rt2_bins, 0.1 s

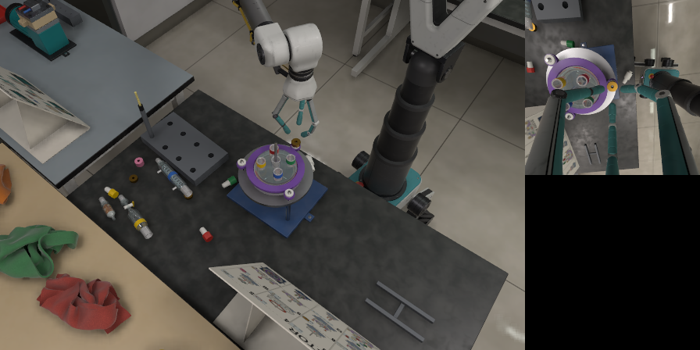R 425 -119 234, 0 -1 -100, -88 47 0, 36, tips 0 -24 200, 21 12 199, -21 12 200. Base. Camera 1000 401 1130, -37 -43 -82, -74 67 -2

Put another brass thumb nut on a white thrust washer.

0 128 129 128 128 128 128 203 128 128 128 128 128 128 128 128 128 132 119 128
